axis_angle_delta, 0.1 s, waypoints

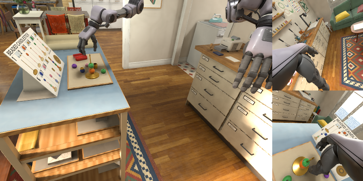R 457 -333 184, 0 0 -100, 98 -18 0, 63, tips 15 8 125, 24 85 125, 5 86 125, -11 40 66, -27 37 59. L 593 424 333, 0 0 -100, -100 0 0, 96, tips 15 12 123, 26 -105 124, 5 -106 125, -16 -106 122, -40 -102 103. Base. Camera 1092 346 542, -72 -38 -58, -51 86 6

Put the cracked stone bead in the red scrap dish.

right position: 0.0 0.0 -2.0; rotation: -0.30 -0.96 0.00 0.2; gripper: 4.8; thumb: 0.0 0.9 0.0; index: -0.1 -0.9 0.0; middle: 0.0 -0.9 0.0; ring: 0.0 0.0 -0.1; little: 0.0 0.0 0.0
left position: 0.0 0.0 0.0
base: 0.0 0.0 0.0
